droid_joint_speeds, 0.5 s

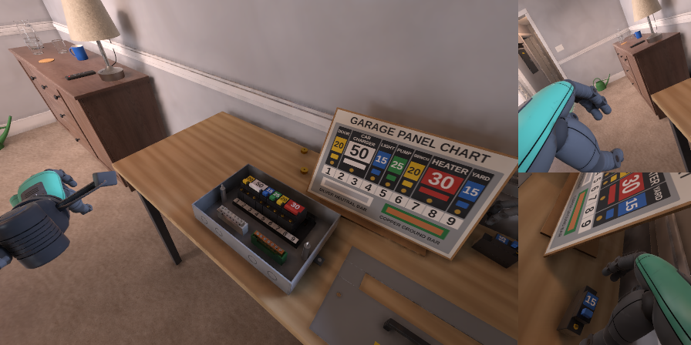R joints 3 63 24 60 92 -82 -75, 382 -631 101, 1 -1 -100, 81 59 0, 90, tips 14 -6 124, 24 99 125, 6 99 125, -10 41 66, -21 39 60. L joints 2 71 -16 136 -3 -84 101, 467 359 196, 52 17 -84, -57 -66 -48, 48, tips 15 -15 124, 24 -78 125, 6 -78 125, -10 -40 66, -21 -39 60. Torso joints 288. Base. Camera 122 -5 555, 74 -5 -67, -6 -100 0

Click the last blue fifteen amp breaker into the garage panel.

[0.08, -0.10, -0.11, -0.11, -0.05, 0.10, -0.10, 0.40, 0.001, 0.033, 0.000, 0.000, -0.035, 0.000, 0.000, -0.036, 0.000, 0.000, 0.000, 0.000, 0.000, 0.000, 0.000, 0.00, 0.00, 0.00, 0.00, 0.00, 0.00, 0.00, 0.50, 0.000, 0.000, 0.000, 0.000, 0.000, 0.000, 0.000, 0.000, 0.000, 0.000, 0.000, 0.000, 0.000, 0.000, 0.000, 0.000, 0.000, 0.000, 0.000]
